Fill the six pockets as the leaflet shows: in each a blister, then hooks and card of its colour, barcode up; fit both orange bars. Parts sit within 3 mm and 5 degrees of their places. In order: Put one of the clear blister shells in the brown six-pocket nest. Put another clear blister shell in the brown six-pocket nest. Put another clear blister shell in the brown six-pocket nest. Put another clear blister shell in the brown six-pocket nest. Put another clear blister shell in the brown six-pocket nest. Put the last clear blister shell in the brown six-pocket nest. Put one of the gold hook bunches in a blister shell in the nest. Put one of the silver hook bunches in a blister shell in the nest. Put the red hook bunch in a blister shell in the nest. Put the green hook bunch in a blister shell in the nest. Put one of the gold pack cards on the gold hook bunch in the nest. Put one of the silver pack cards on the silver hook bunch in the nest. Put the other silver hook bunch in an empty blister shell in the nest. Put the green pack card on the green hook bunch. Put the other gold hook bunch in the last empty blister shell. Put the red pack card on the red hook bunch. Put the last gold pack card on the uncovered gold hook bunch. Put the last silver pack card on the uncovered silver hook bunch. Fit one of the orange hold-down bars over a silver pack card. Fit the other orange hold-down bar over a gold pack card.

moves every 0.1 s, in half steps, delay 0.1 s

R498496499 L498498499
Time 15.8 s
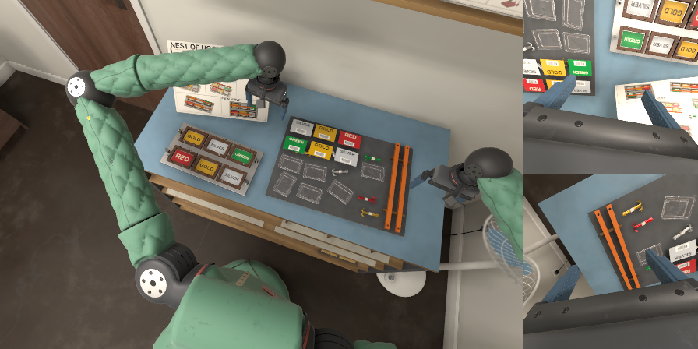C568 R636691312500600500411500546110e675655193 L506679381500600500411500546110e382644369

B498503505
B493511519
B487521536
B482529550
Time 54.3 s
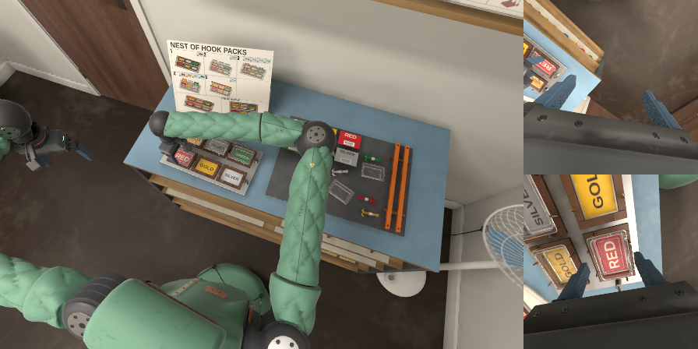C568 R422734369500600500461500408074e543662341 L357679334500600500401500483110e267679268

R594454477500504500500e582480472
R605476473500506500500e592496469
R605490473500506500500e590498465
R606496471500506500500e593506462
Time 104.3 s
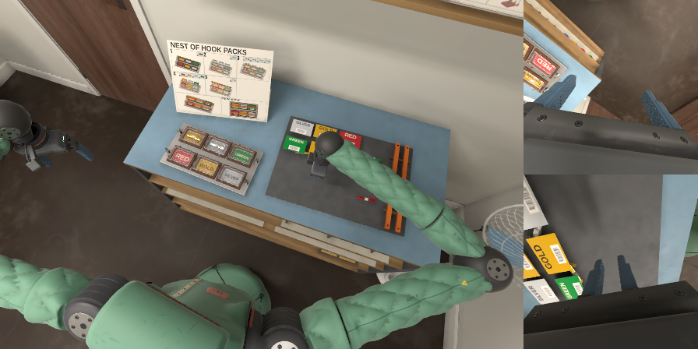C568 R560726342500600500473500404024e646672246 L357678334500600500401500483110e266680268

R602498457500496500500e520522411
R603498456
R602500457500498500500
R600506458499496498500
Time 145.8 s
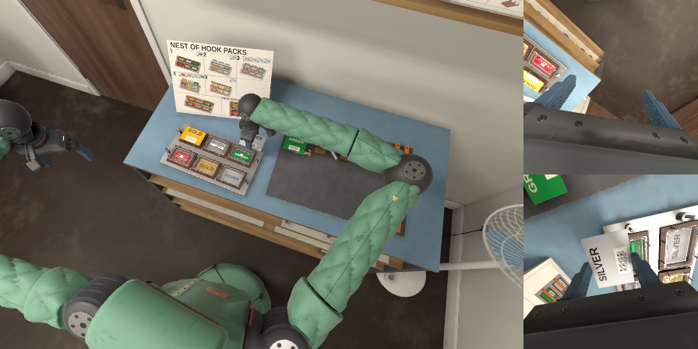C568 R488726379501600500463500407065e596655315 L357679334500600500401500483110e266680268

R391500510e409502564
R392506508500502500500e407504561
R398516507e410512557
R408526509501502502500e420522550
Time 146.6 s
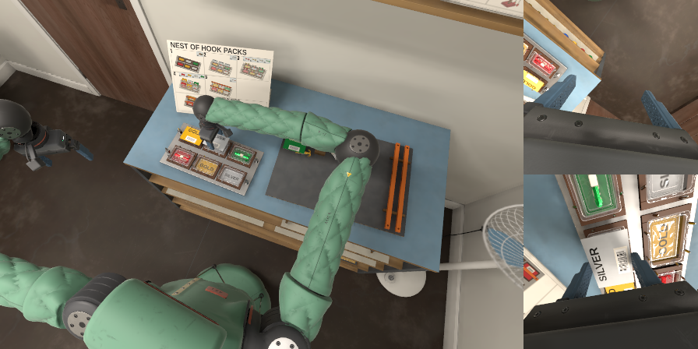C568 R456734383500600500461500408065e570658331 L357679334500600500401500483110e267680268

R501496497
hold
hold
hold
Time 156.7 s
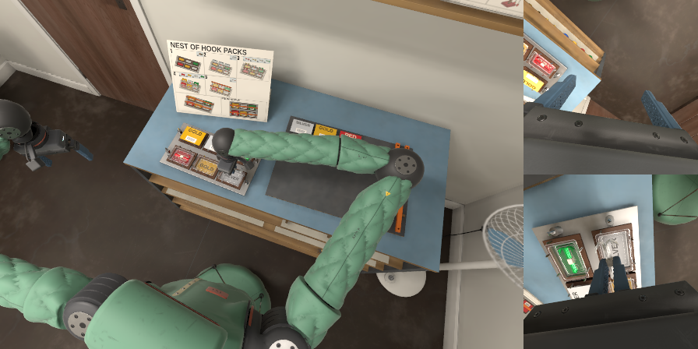C568 R474731348501600500463500407010e595655316 L357679334500600500401500483110e267680268

R493514495
hold
hold
hold
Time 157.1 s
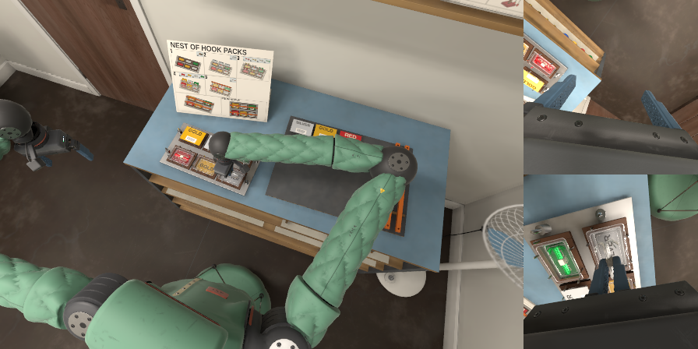C568 R472733348501600499462500408010e592657318 L357678334500600500401500483110e267680268

R502510499
R504522498
R503530496
R501532497e494516510
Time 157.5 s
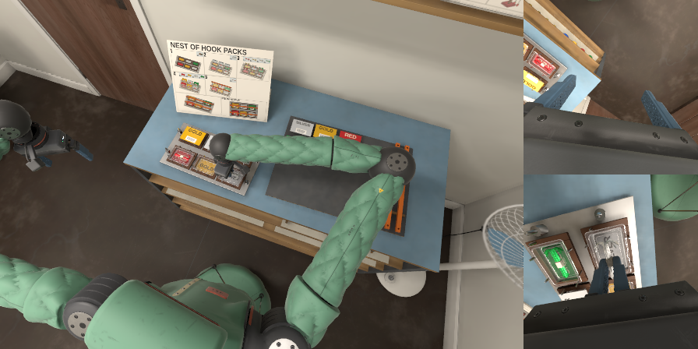C568 R472738348501600499462500407010e592659319 L357679334500600500401500483110e267680268

R501530497503502501500
R501524497
R501516497
R502508499500498500506
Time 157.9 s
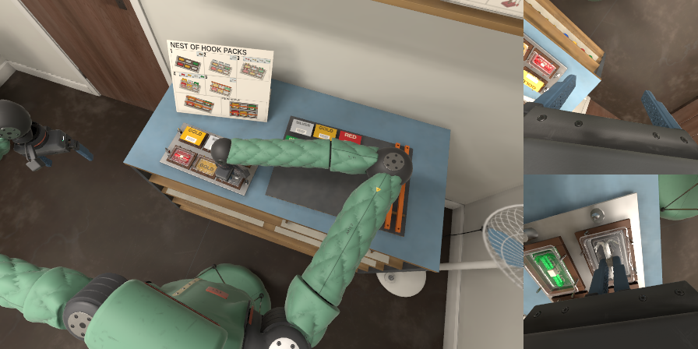C568 R472743348500600500461500408010e592661320 L357679334500600500401500483110e266680268

R502502499
R501498497500500500500
hold
hold
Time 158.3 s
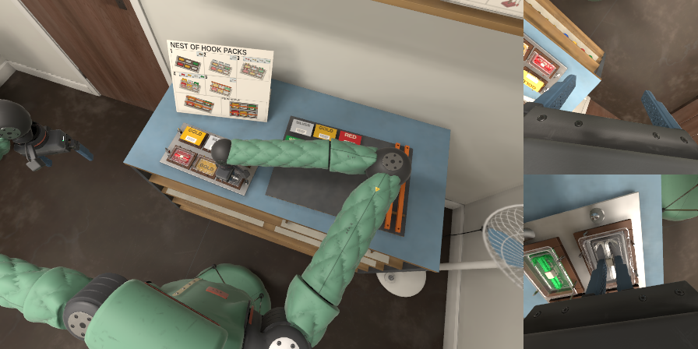C568 R472744348500600500462500408016e592662320 L357679334500600500401500483110e267680268

hold
R502498499
hold
R504498498
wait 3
R501484497
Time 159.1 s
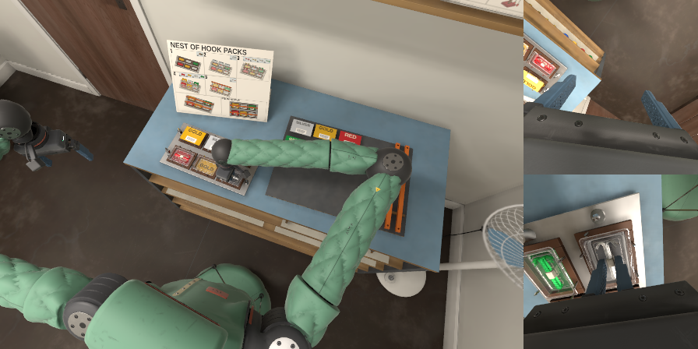C568 R472744348500600500462500408016e592662320 L357678334500600500401500483110e267680268

R502468499
R511444504
R522430509e515470481
R547432521500498500500e529474469
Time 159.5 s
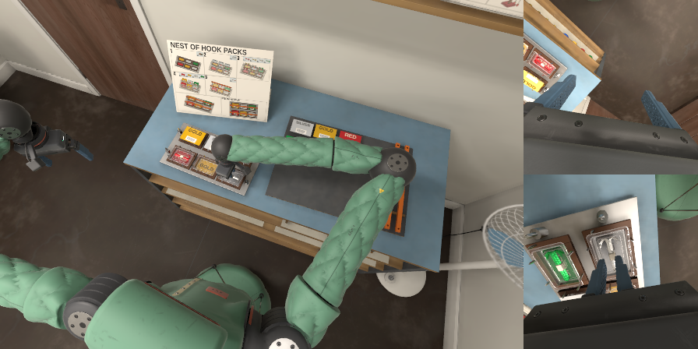C568 R474736349500600500462500408016e593659318 L357679334500600500401500483110e267680268

R571444534500498500540e543486460
R586466541500498500540
R590482544500496500540
R592492545500496500540
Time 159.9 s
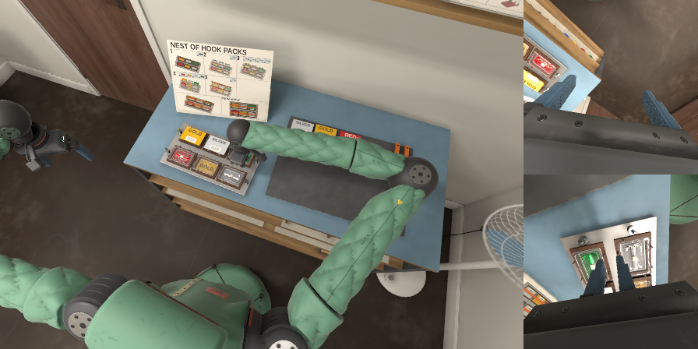C568 R489726357500600500463500407031e603655309 L357678334500600500401500483110e267680268

R592496545500496500535e542514463
R592498545
R592498545502498499500
R592498545502496499500
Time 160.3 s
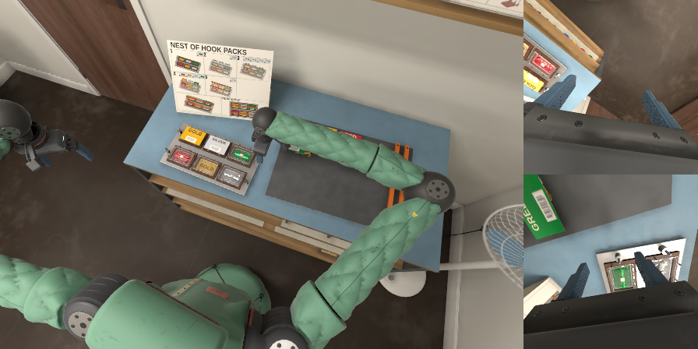C568 R510726368500600500466500406076e615660298 L357678334500600500401500483110e266680268

R595498546e527516473
R592504545500498500500e522514478
R587512543500496500500e517520485
R581524540e514522488
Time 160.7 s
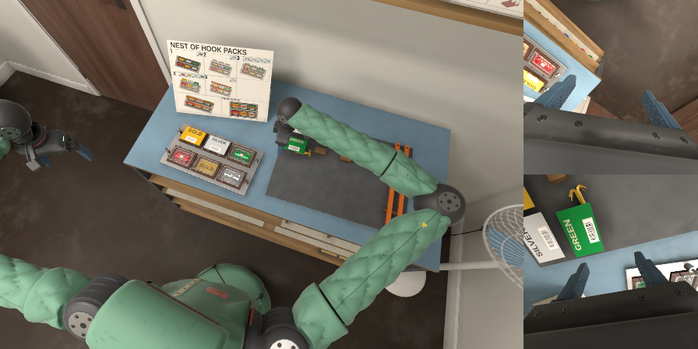C568 R530727379500600500469500405076e622663292 L357678334500600500401500483110e266680268

R570534532502498499500
R544532520
R521528510
R505514502
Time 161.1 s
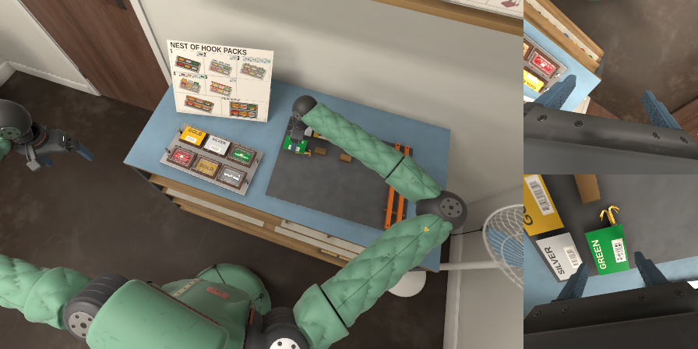C568 R540735384500600500470500405076e624667290 L357678334500600500401500483110e266680268

hold
hold
hold
hold
R501504497
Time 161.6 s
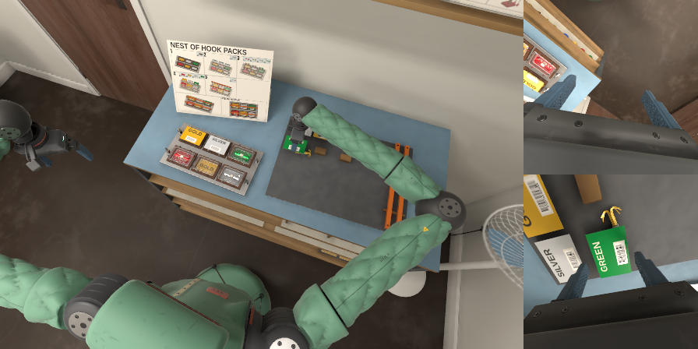C568 R540735384500600500469500405076e624667290 L357678334500600500401500483110e266680268

R501512497
R503520496
R503522496
R501520497
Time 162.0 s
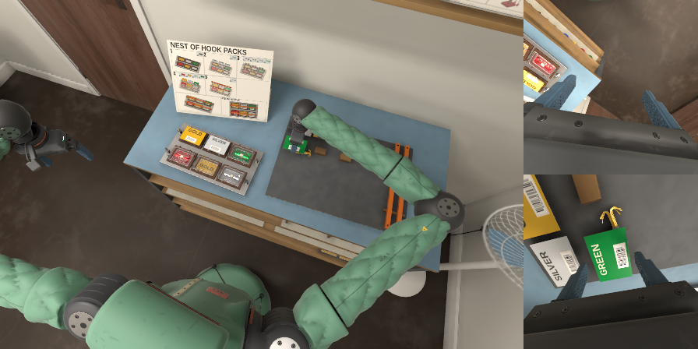C568 R540739384500600500469500405076e624669290 L357679334500600500401500483110e266680268

R501516497
R502510499
R502506499
hold
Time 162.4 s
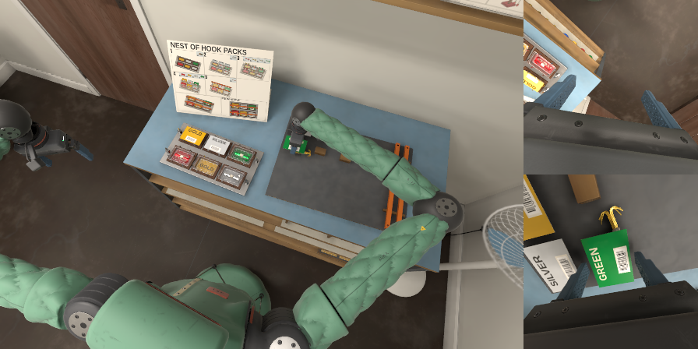C568 R540742384500600500469500405076e624671290 L357678334500600500401500483110e266680268

hold
R501496497500500500486
hold
hold
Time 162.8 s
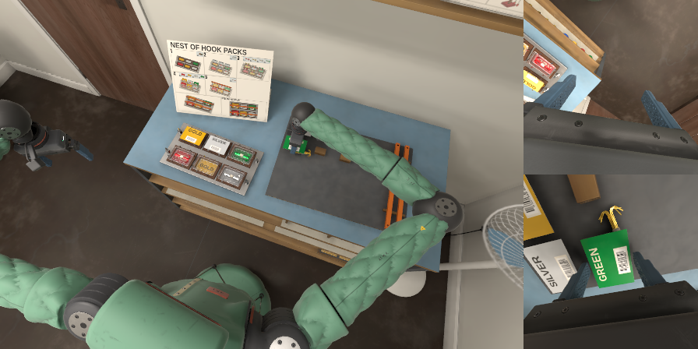C568 R540742384500600500469500405065e624671291 L357678334500600500401500483110e266680268

hold
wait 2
R502484499e491488509
R499468498e489484510
R487444496e488478511
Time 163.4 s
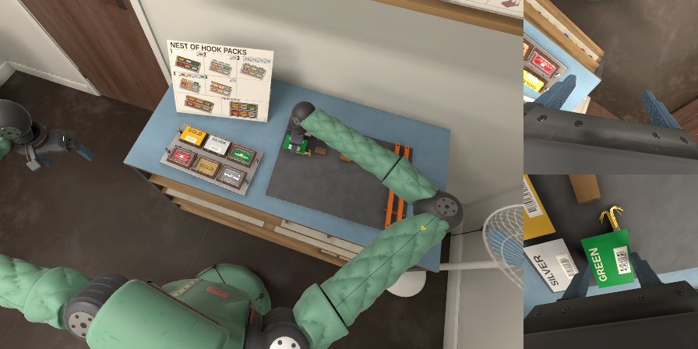C568 R540740384500600500469500405065e624670290 L357678334500600500401500483110e266680268

R470430490
R441434485500502500500
R416454480499504498500
R401476478499504498500e456478549
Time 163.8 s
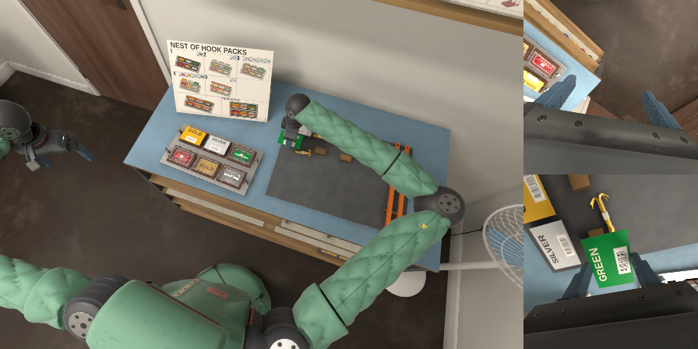C568 R531728382500600500468500405065e622664292 L357678334500600500401500483110e266680267

R399488477500504500500e452480551
R401494476499506503500e448488553
R398498476e444496558
R398502476500504500500e439498560
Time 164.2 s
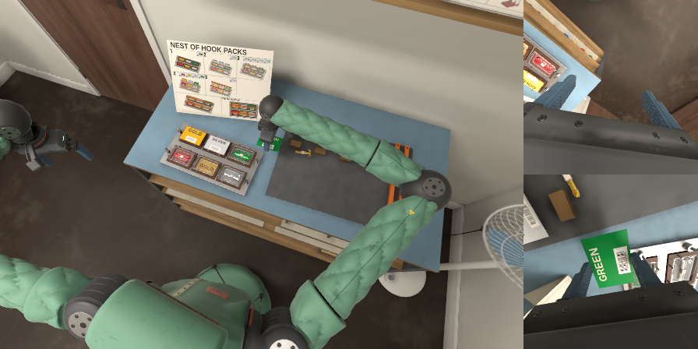C568 R506726376500600500465500406065e609659305 L357679334500600500401500483110e266680268

R399508477500504500500e438498559
R406518478500504500500e437504557
R421528482e446508548
R448530486501502502500
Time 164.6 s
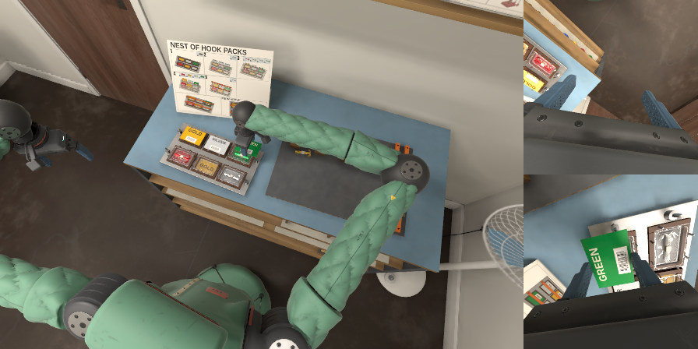C568 R488729373501600500462500407065e600658313 L357679334500600500401500483110e266680268

R478524493
R495512496
hold
hold
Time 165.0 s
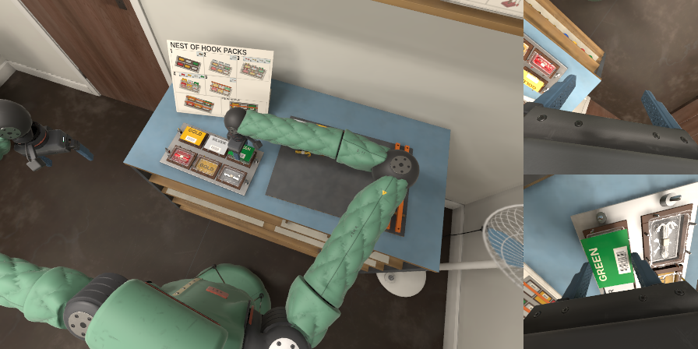C568 R483734371501600500462500408065e595660317 L357678334500600500401500483110e267680268

hold
R499506498
R501514497
R501518497
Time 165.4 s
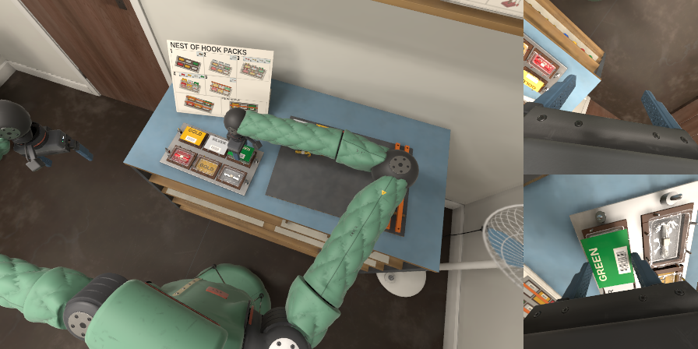C568 R483736371501600500462500408065e595661317 L357679334500600500401500483110e266680268

R502520499
R501520497
R503514496
R501508497
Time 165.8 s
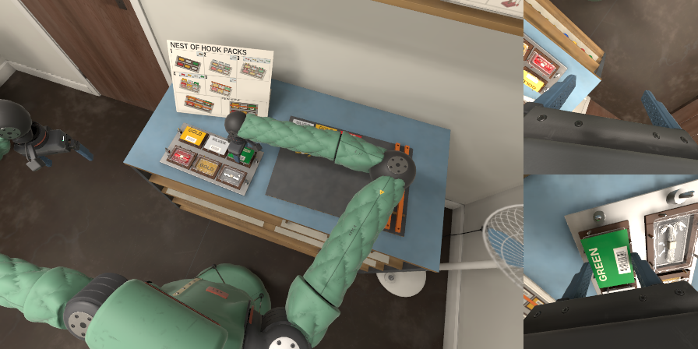C568 R483740371500600500462500408065e595663318 L357679334500600500401500483110e267680268

R502504499501500502509
hold
hold
hold
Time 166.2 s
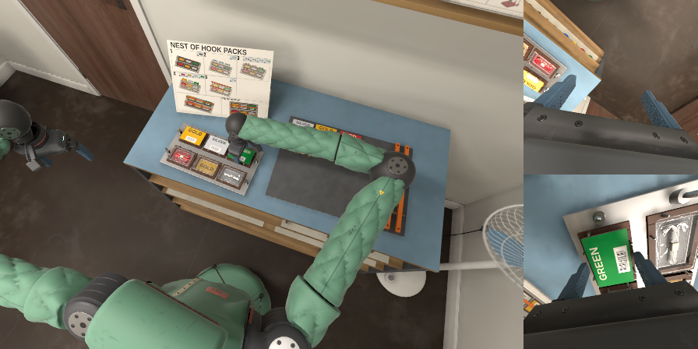C568 R483741371500600500462500408074e596664318 L357678334500600500401500483110e267680268

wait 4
R501496497
hold
hold
R501498497
hold
R501496497
R501482497
R505464497e496484500
R526442498500496500500e509474487
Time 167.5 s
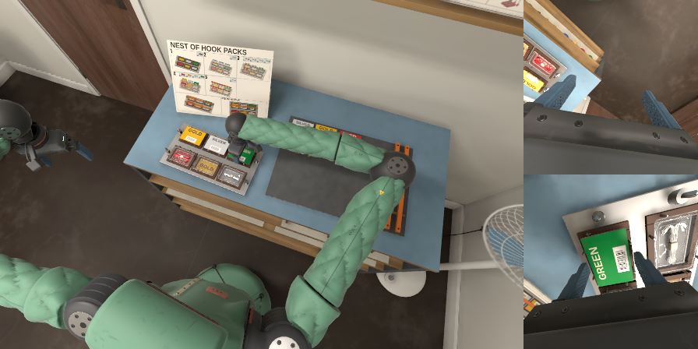C568 R483740371500600500462500408074e596664318 L357679334500600500401500483110e267680268

R549430500500492500500e526474471
R580444502500488500500e547488456
R603464504500484500460e559502448
R619482505499484498460e565512442
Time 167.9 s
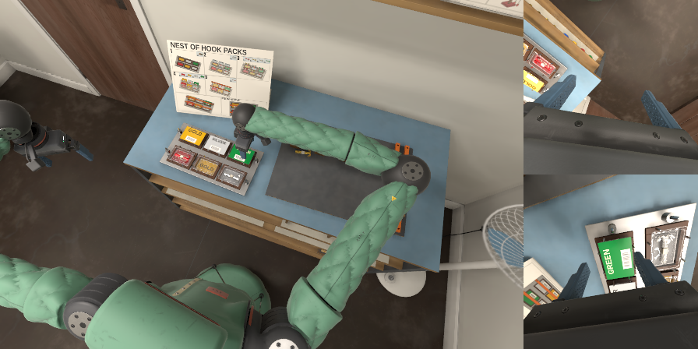C568 R495727372500600500468500405074e606658307 L357678334500600500401500483110e267680268

R618492503499484498460e562516441
R616498504500482500500e560522441
R615498505502482499500e552522444
R615502505502484499469e550522443
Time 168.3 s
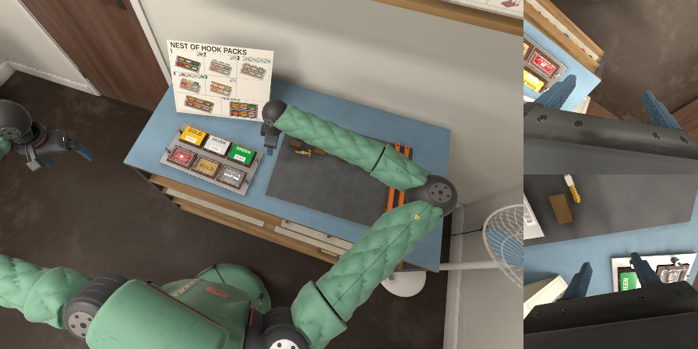C568 R520726374500600500481500402045e620662293 L357679334500600500401500483110e266680268

R612508504500484500500e544522446
R606522502499486498500e537528454
R596532503499486498500e530530462
R559536501e517524480
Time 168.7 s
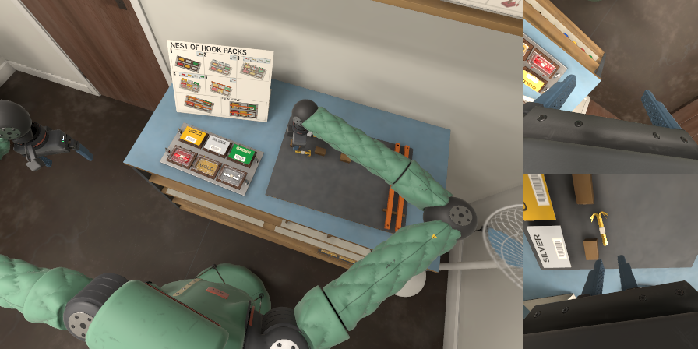C568 R541728375500600500491500400024e628665284 L357678334500600500401500483110e266680268

R529530499
R508516498
R502504499
hold
